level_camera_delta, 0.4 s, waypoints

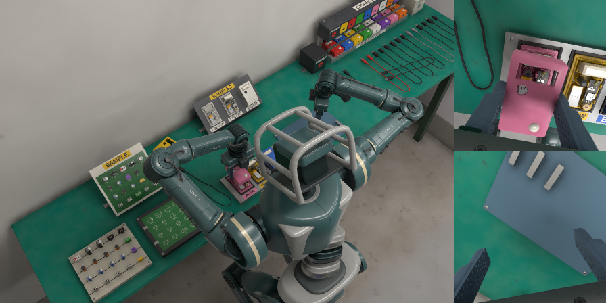R 303 1344 1178, -2 97 25, -14 25 -96, 96. L -8 1380 914, 0 100 -1, 83 1 56, 53. Base. Camera 1474, -3 81 59, 100 3 0

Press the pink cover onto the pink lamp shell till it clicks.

R500500500 L505516502500494499490 B500500500
